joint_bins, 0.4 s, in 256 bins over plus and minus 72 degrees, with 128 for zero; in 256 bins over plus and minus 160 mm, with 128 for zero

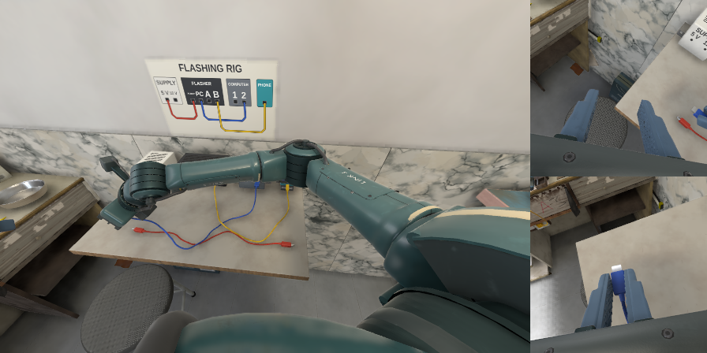R joints 80 7 -87 88 -129 52 41, 520 168 85, 47 57 -67, 77 -64 0, 15. L joints 70 83 -62 126 -119 62 46, 489 341 162, 73 -4 -68, -5 -100 1, 46. Torso joints 323. Base. Head -25 39. Camera 107 -37 437, 70 -33 -63, -43 -90 0

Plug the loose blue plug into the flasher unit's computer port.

127 127 128 136 101 165 179 1 128 128 128 128 128 128 128 106 128 128 128 128 128 128
